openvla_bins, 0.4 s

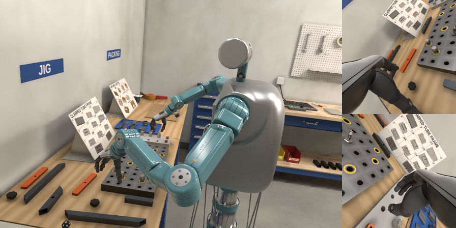R -84 103 1680, -10 91 41, -99 -7 -9, 34, tips 15 22 124, 24 71 125, 6 71 125. L -245 241 1028, -10 95 31, 79 26 -55, 96, tips 15 12 123, 21 -106 124, 4 -106 125. Base. Camera 733, 10 -95 -30

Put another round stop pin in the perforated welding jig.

132 127 191 105 156 138 89 128 128 128 128 128 128 128 128 128 128 128 128 128 128 128 255 128 128 128 128 128 128 128 128 128 128 128 128
